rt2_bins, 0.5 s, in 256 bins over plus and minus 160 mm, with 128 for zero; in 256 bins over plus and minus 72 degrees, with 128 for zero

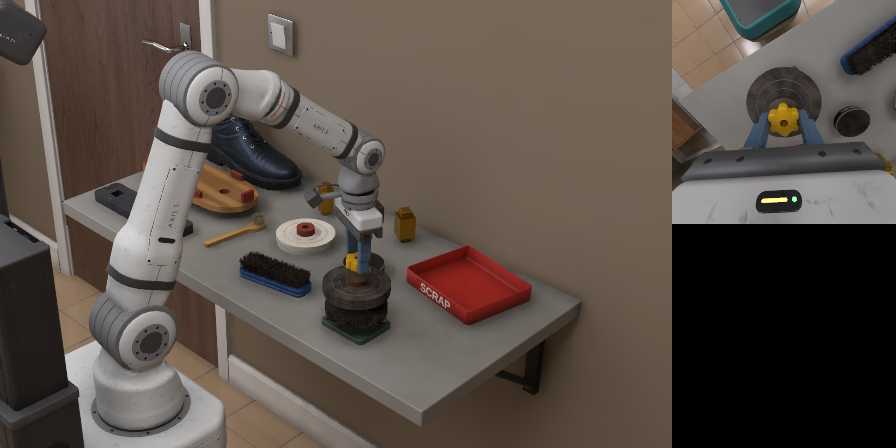R 519 -60 146, 0 0 -100, 37 93 0, 41. Base. Camera -727 -1241 1169, 62 62 -48, 71 -71 1

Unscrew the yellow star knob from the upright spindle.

0 128 128 128 127 127 96 133 128 128 128
